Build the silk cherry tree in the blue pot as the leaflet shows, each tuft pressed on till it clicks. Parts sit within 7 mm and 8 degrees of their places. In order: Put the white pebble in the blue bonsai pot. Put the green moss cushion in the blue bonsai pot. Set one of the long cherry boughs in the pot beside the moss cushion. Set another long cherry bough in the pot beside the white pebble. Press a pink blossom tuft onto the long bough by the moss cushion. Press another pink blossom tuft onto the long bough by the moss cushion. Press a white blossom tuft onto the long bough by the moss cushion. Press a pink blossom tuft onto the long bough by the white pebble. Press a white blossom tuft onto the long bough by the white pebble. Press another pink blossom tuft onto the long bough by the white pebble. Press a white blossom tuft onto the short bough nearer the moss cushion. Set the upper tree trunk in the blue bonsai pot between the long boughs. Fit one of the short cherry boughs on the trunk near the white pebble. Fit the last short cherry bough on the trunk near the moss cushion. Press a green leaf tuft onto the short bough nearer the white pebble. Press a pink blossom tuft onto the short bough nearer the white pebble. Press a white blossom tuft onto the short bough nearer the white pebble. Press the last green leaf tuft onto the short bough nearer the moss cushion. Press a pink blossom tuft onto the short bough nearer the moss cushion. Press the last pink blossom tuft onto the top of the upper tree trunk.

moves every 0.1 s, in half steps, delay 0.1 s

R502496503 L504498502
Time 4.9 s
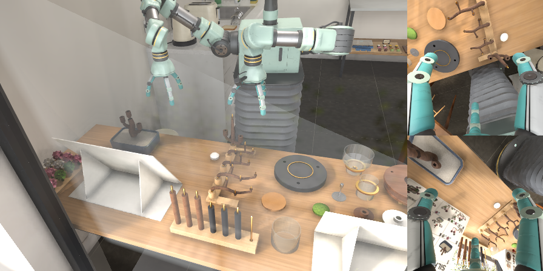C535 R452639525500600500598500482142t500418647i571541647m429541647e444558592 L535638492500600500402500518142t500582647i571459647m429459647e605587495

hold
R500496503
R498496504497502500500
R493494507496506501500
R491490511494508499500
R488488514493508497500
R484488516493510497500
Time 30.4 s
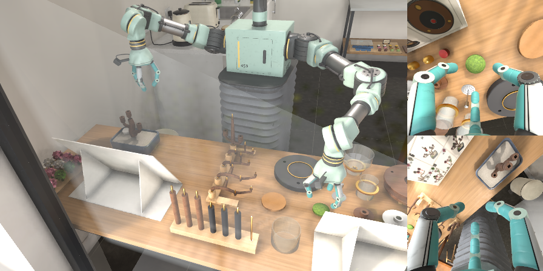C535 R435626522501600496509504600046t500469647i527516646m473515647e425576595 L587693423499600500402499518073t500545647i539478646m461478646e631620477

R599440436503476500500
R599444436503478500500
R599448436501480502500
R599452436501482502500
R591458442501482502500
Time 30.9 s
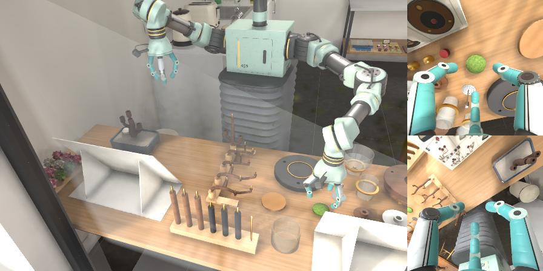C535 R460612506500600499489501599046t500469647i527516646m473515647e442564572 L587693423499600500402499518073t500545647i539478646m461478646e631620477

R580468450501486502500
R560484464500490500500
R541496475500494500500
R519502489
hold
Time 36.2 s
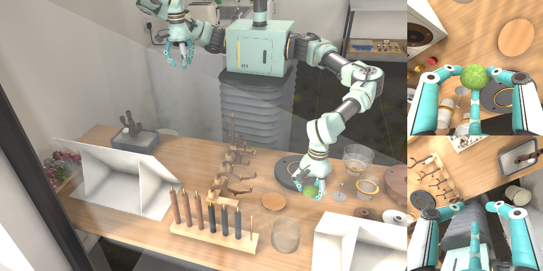C535 R472605520499600499472501596046t500469647i527516646m473515647e440559582 L575688429500600500405500531051t500532646i530483646m471483646e627617476

R495518541 L407416552500530500500
R498514518 L405420553502530499500
R501506509 L402422553502530499500
R501500504500498500500 L401426554500530500500
L399430558500530500500
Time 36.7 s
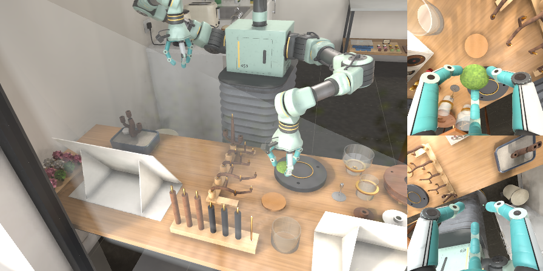C535 R471608529500600500469500595046t500469647i527516646m473515647e435562588 L553670440500600500415500552051t500532646i530483646m471483646e615605474

L397436559500528500500
L397442559501526502500e409472506
L405458553501522502500e415482509
L418476547501518502500e423494509
L443498534500512500500e440504506
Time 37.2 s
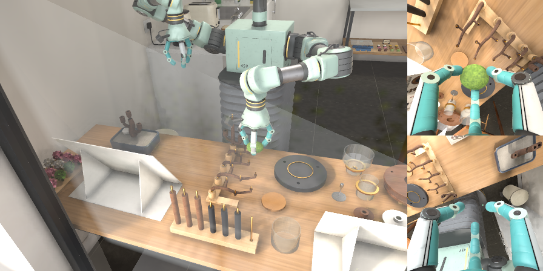C535 R470608529500600499468501595046t500469647i527516646m473515647e435562589 L528656453500600500429500570051t500532646i530483646m471483646e594596476

L465512520500508500500
L487514509
L496508505
hold
hold
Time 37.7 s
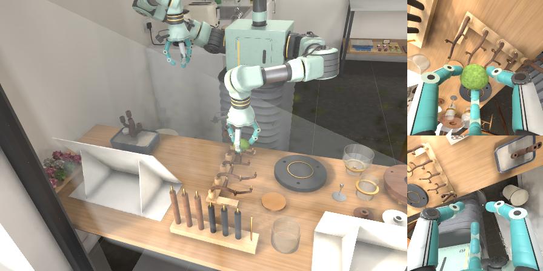C535 R470608529500600499468501595046t500469647i527516646m473515647e435562589 L521658457500600500432500574051t500532646i530483646m471483646e589598476

hold
hold
R503498500
R507498500 L504498499
hold
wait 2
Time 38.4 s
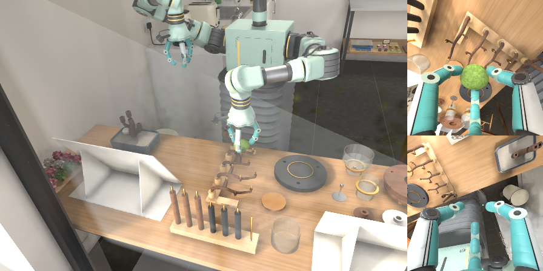C535 R471608529500600499468501595046t500469647i527516646m473515647e435562588 L521658456500600500432500574051t500532646i530483646m471483646e589598476

hold
B500500499
B501499493
B502499481
L501498502 B503498467
R498498501 B505497454
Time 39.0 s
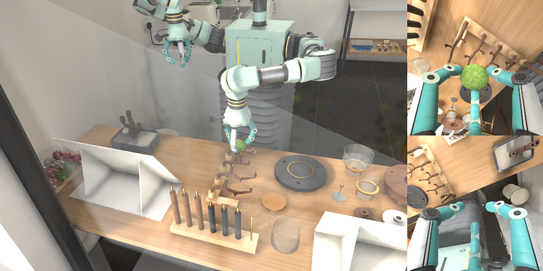C535 R469608531500600500472500596046t500469647i527516646m473515647e435562591 L516658457500600500435500576051t500532646i530483646m471483646e586598475

B506496443
B507496433
B508495426
B508494423
B508494422
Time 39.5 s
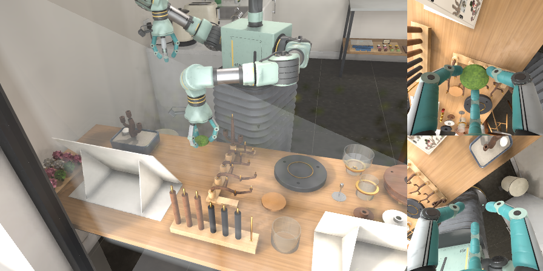C535 R452608551500600500494500600046t500469647i527516646m473515647e433562615 L482658469500600500454500589051t500532646i530483646m471483646e557598470

B508495424
B508495428
B507496436
B506496445
B504497457
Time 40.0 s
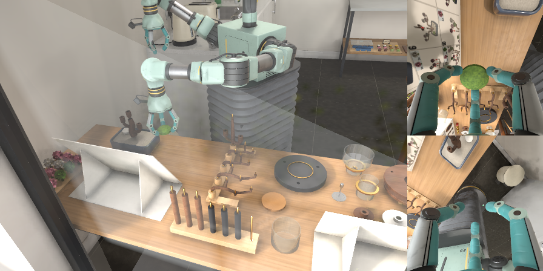C535 R440608578500600499520501598046t500469647i527516646m473515647e438562646 L447658491501600500478500598051t500532646i530483646m471483646e519598473

B503498470
B502499484
hold
hold
hold
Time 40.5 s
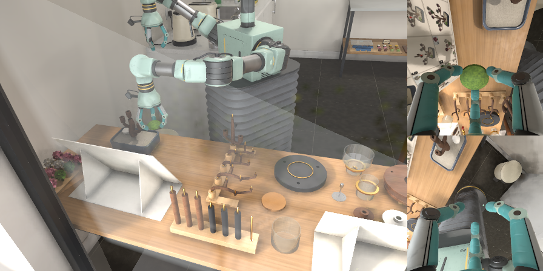C535 R437608587500600499527501596046t500469647i527516646m473515647e441562656 L439658499500600500485500599051t500532646i530483646m471483646e506598476

hold
hold
L497494517500492500500
L490490534500482500500
L481484560500468500500
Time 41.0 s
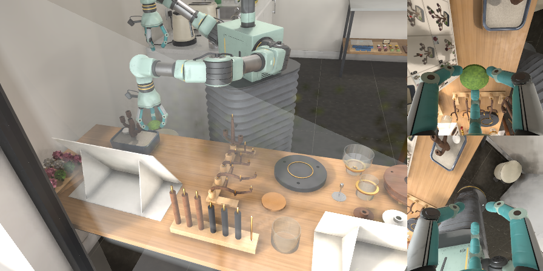C535 R438608586500600500527501596046t500469647i527516646m473515647e441562656 L438658500500600500483500598051t500532646i530483646m471483646e506598477

L473480579500456500500
L467478595500442500500
L464480604498432501500t500495499i491505497m508505498
L465482609498428501500
L464486607501428502500
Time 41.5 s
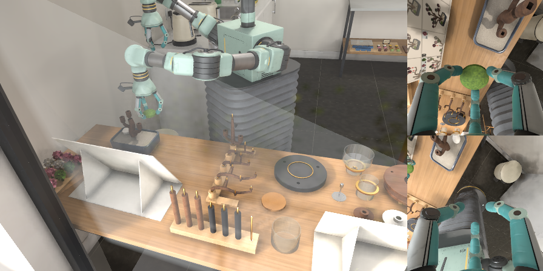C535 R437608586500600500527501596046t500469647i527516646m473515647e441562656 L431654519500600500445500583051t500533646i530483646m470483646e496597487

L468492599501436502500
L473498586501446502500
L481508563500462500500
L489514540500476500500
L496512518500488500500
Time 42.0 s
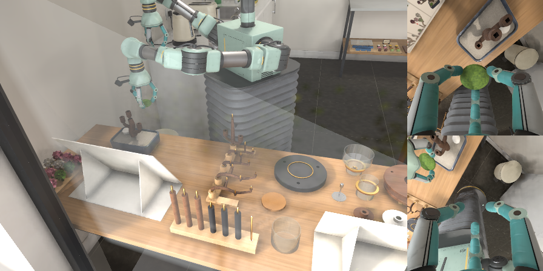C535 R437608587500600499527501596046t500469647i527516646m473515647e441562656 L423654538500600500415500553051t500533647i529483646m470484646e486598504

hold
hold
hold
hold
L503518500
L503540500
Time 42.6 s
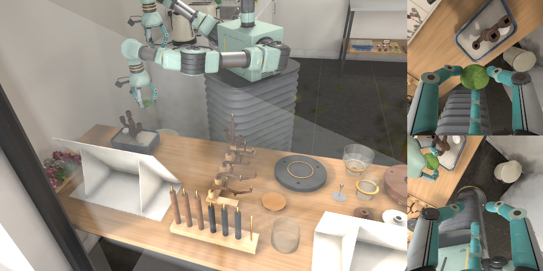C535 R437608587500600499527501596046t500469647i527516646m473515647e441562656 L423655540500600500413500550051t500533647i529483646m470484646e485599506

L503572500e495558496
L503590500e495570496
L503606500e494580499
L503610500e498578501
L503600500500500503500e498572504
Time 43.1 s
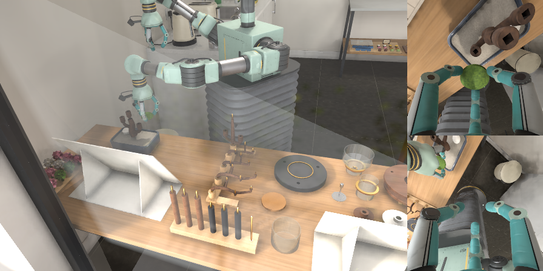C535 R437608586500600499527501596046t500469647i527516646m473515647e441562656 L422674540500600500413500550051t500533647i529483646m470484646e484611505

L499582498e495564511
L494562495e496548515
L491554491e494540519
L489542491
L490532493500500500500t500494499i492506498m509503498
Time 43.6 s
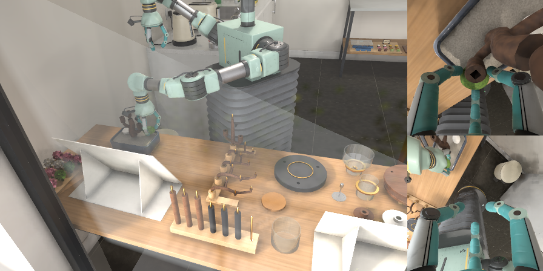C535 R437608587500600499527501596046t500469647i527516646m473515647e441561656 L421691539500600500413500550051t500533647i529483646m470484646e483624506

L489522495
L489518498
L493512500
hold
hold
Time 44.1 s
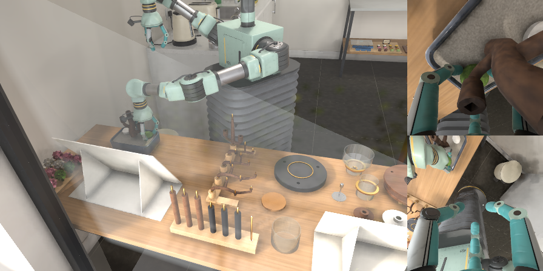C535 R437608587500600499527501596046t500469647i527516646m473515647e441562656 L418697539500600500413500550051t500533647i530483646m471483646e482627510

L503498498
Lt500494498i491505497m507505497
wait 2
Lt500497499i495502499m504502499
Lt500500501i501500500m501500500
Lt500501500i502499500m499499500
Lt500503500i503499500m498498500
Lt500504500i503498500m497498500
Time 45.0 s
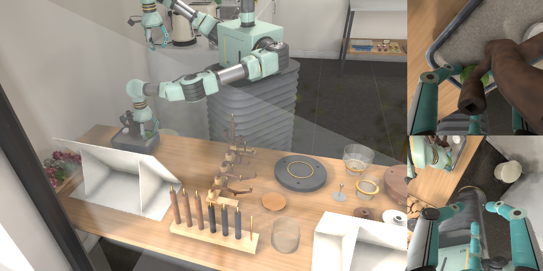C535 R437608587500600499527501596046t500469647i527516646m473515647e441562656 L418697539500600500413500550054t500534647i532483646m470483646e482627510

hold
Lt500503500i502499500
hold
Lt500502500
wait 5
L508488501t500499500
L518474502
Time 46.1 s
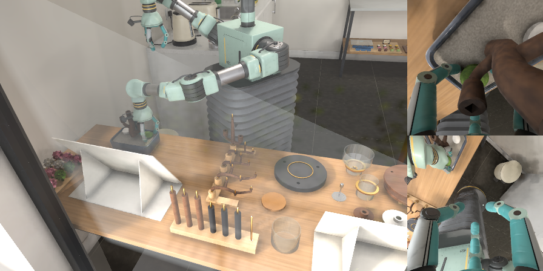C535 R437608587500600499527501596046t500469647i527516646m473515647e441562656 L418697539500600500413500550061t500539647i534481646m467481646e482627510

L525458504t500501500
L526446506t500501500i499500500
L521440509
L515436507
L509436506t500499500
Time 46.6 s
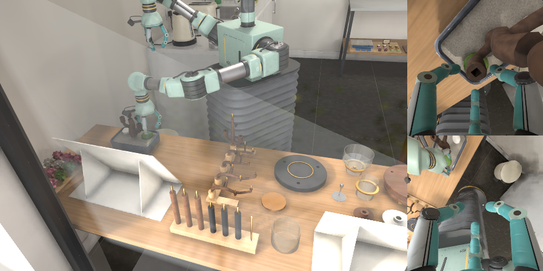C535 R438608586500600499527501596046t500469647i527516646m473515647e441562656 L422688540499600500413499550061t500539647i534481646m467481646e484622505

L507434503
L506438498
L510446490500504500500
L521456475502508499500
L536466454502514499500
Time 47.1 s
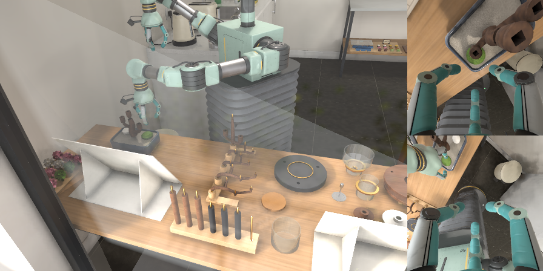C535 R437608587500600499527501596046t500469647i527516646m473515647e441562656 L423674540499600500414500551061t500538647i534481646m467481646e485611503

L553474433502520499500
L566478413502528499500
L577482401503534498500e563490406
L580488396502538496500e573494406
L581492397502540496500
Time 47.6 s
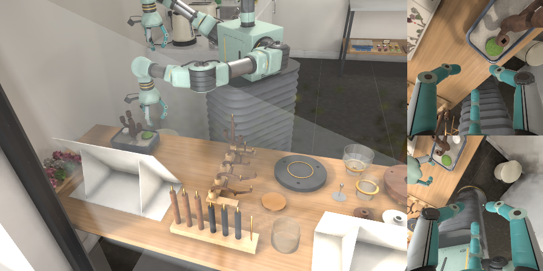C535 R437608586500600499527501596046t500469647i527516646m473515647e441562656 L434669525500600501424499564061t500538647i534481646m467481646e494608487

L580492396502542496500
L580494396502542496500
L580498396502544496500
L580498396502544496500
L580500396501544494500
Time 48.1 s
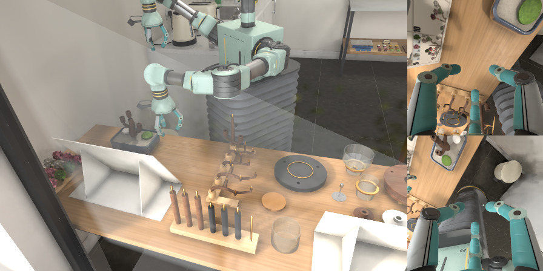C535 R438608586500600499527501596046t500469647i527516646m473515647e441562656 L452668502503600502448500586061t500538647i534481646m467481646e514605468

L580502396501544494500
L579504397501544494500
L580506399501544494500
L580508399501544494500
L580510399499544496500
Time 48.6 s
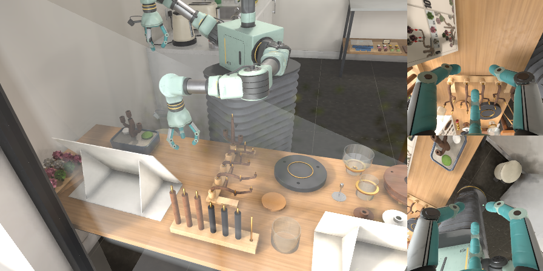C535 R438608586500600499527501596046t500469647i527516646m473515647e441562656 L471669478507600502481500598061t500538647i534481646m467481646e534603458

L577512398499542496500
L578516400499540496500
L577520401499538496500
L572526409498534497500
L562528421498528497500
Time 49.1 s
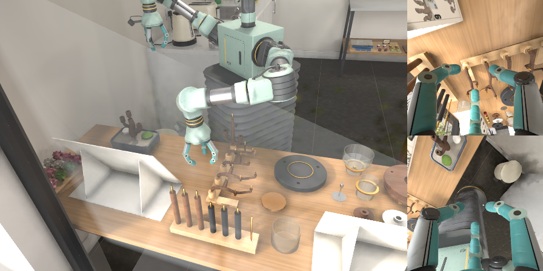C535 R438608586500600500527501596046t500469647i527516646m473515647e441562656 L489673455510599499513500599061t500538647i534481646m467481646e552602453

L546528440499522498500
L531528461499516498500
L518522480
L510516493499504498500
hold
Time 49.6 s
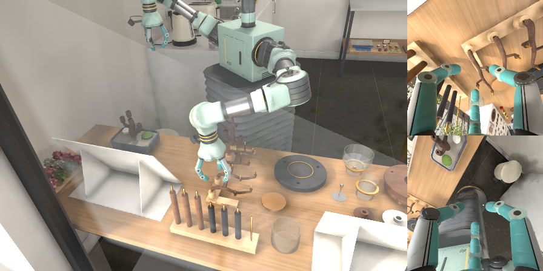C535 R438608586500600500527500596046t500469647i527516646m473515647e441562656 L499680442511599497530500596061t500538647i534481646m467481646e561605451

L501502502
L500498503498502501500
hold
hold
hold
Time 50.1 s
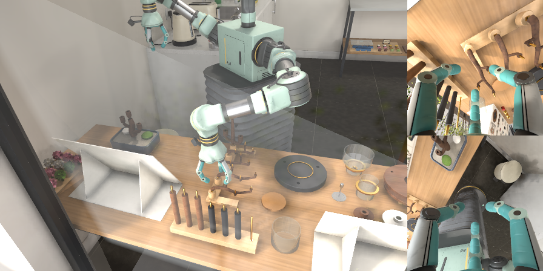C535 R438608586500600500527500596046t500469647i527516646m473515647e441562656 L499681441512599496531500595061t500538647i534481646m467481646e561606451

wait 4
L500496503
hold
hold
L499514506t500491500i493504501m507504501
L498534504t500487500i490505501m510506501
L498552504t500489500i489506500m510506500
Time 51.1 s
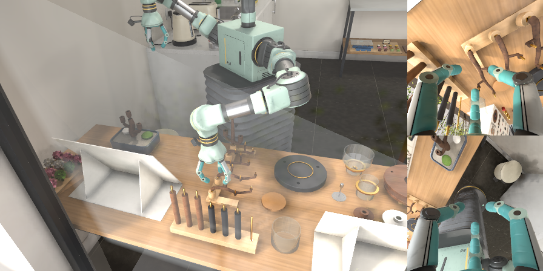C535 R438608586500600500527501596046t500469647i527516646m473515647e441562656 L499683441511599496531501595052t500533647i531483647m470483647e560606451

L500558503i494503500m505503500
L501554502t500498499i497502499m503502499
L501544502t500494498i494504497m507504497
L501524502t500499500i498501500m501501500
Lt500501501
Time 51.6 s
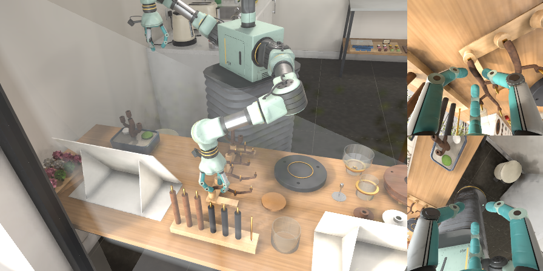C535 R438608586500600500527500596046t500469647i527516646m473515647e441562656 L498695441512599496531500595029t500522646i520489645m481489645e558612451

hold
L502498503
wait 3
Lt500494500i495503500m505502500
hold
Lt500494500i495503500m505503500
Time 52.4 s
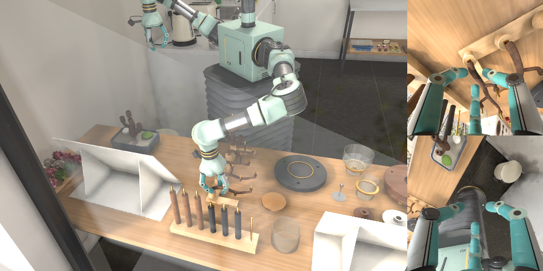C535 R438608586500600500527500596046t500469647i527516646m473515647e441562656 L498696442511599496531500595027t500521647i519489647m481489647e558613451

Lt500495500i495503500m505503500
Lt500496500i495503500m505503500
Lt500497498i496503497m503502498
Lt500494496i493505495m506504496
Li495505496m504503497
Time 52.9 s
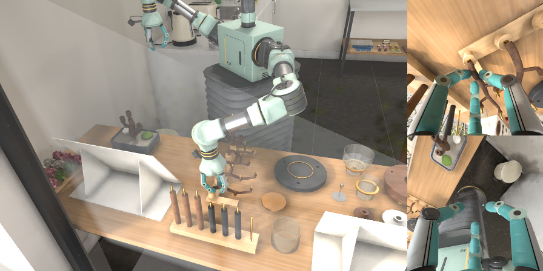C535 R438608586500600500527500596046t500469647i527516646m473515647e441562656 L498696442511599496531500595017t500517647i514491647m487492647e558613451

Lt500494497
Li496504498m504504498
hold
hold
L501488502502500499500i498503499
L501480502503500498500
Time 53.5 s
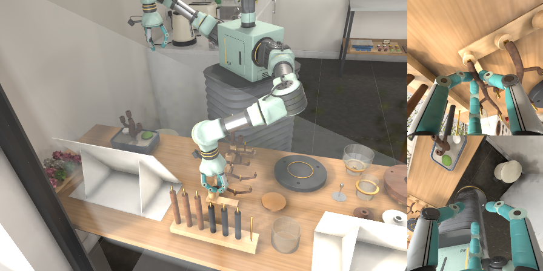C535 R438608586500600500527500596046t500469647i527516646m473515647e441562656 L498696442511599496531500595011t500516646i509492644m489492645e558613451

L500470500503500498500
L501466502
L501464502
L502470503
L501480502
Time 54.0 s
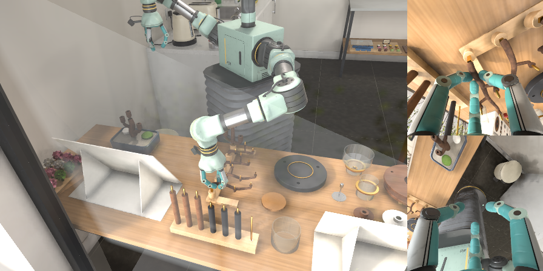C535 R438608586500600500527500596046t500469647i527516646m473515647e441562656 L498690442513599498531498595011t500516646i509492645m490492645e558610451

hold
hold
L500496503
hold
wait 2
L501480504t500492496i495505496m506505496
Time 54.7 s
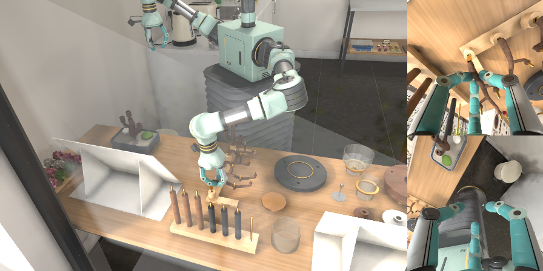C535 R438608586500600500527500596046t500469647i527516646m473515647e441562656 L498688442513599498531498595011t500516646i509492645m490492645e558609451

L497460507501504502500t500484492i485511489m516511489
L491438519501508502500t500475485i476517479m525517479
L482424533502512503500t500474483
L465418554501516504500t500473483i477516480m523516479
L452418571501520504500i478516481m522516480
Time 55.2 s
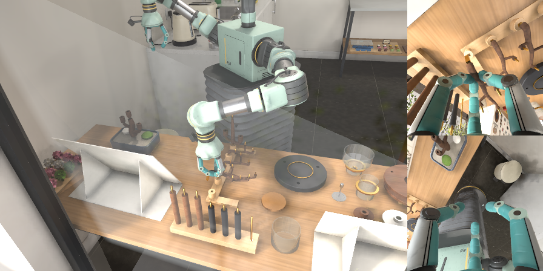C535 R438608586500600500527500596046t500469647i527516646m473515647e441562656 L496677445511599498536498593005t500515645i505494642m494494642e559605451

L442428584501524504500
L439436590502526503500t500474484
L435448595502526503500
L434452597503526505500
L432460598502526506500
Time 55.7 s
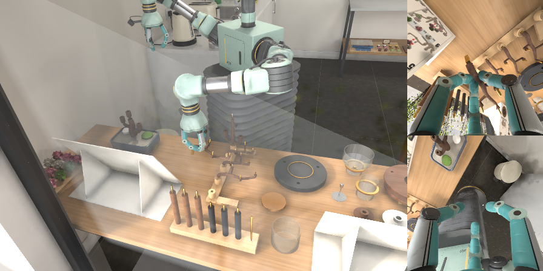C535 R438608586500600500527500596046t500469647i527516646m473515647e441562656 L482663464507600497553499585005t500515645i505494642m494494642e549597454

L433464599502526506500
L433472602503526505500
L432476601503526505500
L432482601503524505500
L432486598503522505500
